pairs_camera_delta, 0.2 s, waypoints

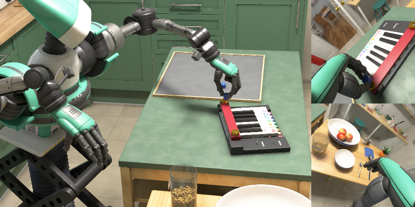R -176 122 1299, 5 89 46, 89 17 -42, 96, tips 15 -12 123, 21 106 124, 4 106 125, -13 107 122, -28 104 102. L 253 -37 1847, 4 89 46, -94 -12 32, 13, tips 15 -32 124, 24 -61 126, 6 -60 124, -10 -43 56, -22 -42 51. Base. Camera 915, -4 -89 -46

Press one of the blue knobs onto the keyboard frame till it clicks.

R: position x=+0 y=+0 z=+0 rotation rx=+0.0 ry=+0.2 rz=+0.6 thumb thumb_x=+0 thumb_y=+0 thumb_z=+0 | L: position x=+20 y=+28 z=-59 rotation rx=-0.4 ry=+0.7 rz=-0.1 grip=-13 thumb thumb_x=+4 thumb_y=-21 thumb_z=-7 index index_x=-3 index_y=+14 index_z=-5 middle middle_x=+0 middle_y=+7 middle_z=-3 ring ring_x=+0 ring_y=+1 ring_z=+0 little little_x=+1 little_y=+1 little_z=+1 | base forward=+0 left=+0 turn_left=+0.0
